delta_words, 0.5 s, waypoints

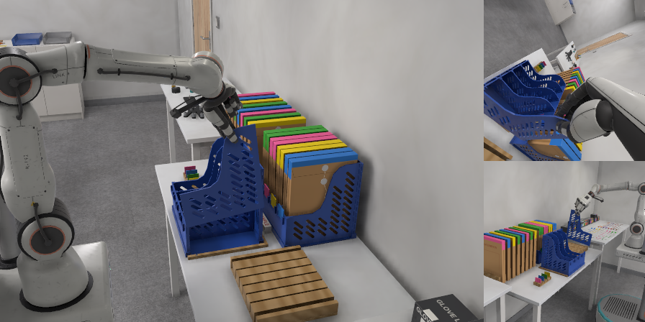R -29 507 1267, 46 87 18, -29 -4 96, 0, tips 21 57 176, 34 76 178, 9 77 177, -14 61 80, -31 60 72. Base. Camera 958, 0 42 91, 100 0 0

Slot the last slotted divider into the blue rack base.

R left 34 up 13 away 61 tipaway 1 tipright 1t502520492i497490496m499492496r500500500l501500500 B500500500
